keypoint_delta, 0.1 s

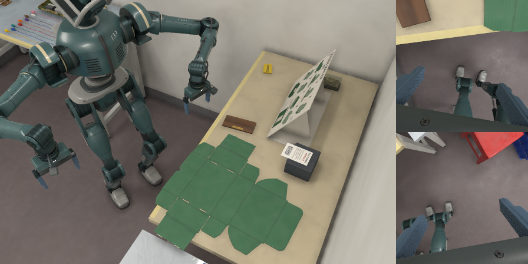R -502 1056 708, 0 100 0, -77 0 -64, 110. L -45 1210 1172, -3 100 -2, -75 -4 -66, 110. Base. Camera 1361, -3 77 64, 100 4 0

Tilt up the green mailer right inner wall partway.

R500500500 L492499492505503503510496497
